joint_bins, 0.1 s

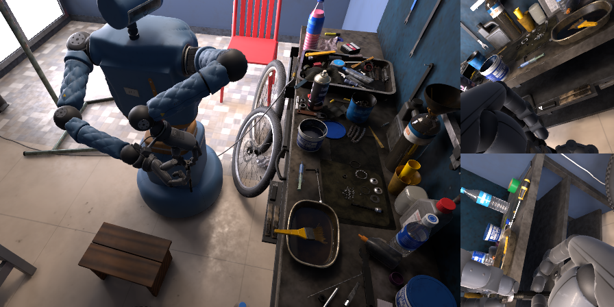R joints 83 -5 -91 71 -84 9 -93, 504 311 85, -42 90 4, 81 40 -44, 0, tips 17 36 107, 24 52 109, 6 45 63, -14 43 56. L joints 139 35 -126 103 107 -108 164, 507 305 137, 0 0 -100, 35 -94 0, 9, tips 17 -34 124, 24 -58 125, 6 -61 125, -13 -42 58. Torso joints 214. Camera 1057 563 876, -63 -13 -76, -20 98 0

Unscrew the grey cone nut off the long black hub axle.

128 128 128 128 128 128 128 0 128 128 128 128 128 128 128 128 128 128 128 128 128 128 128 128 128 128 128 18 127 129 128 128 127 128 128 127 128 128 128 128 128
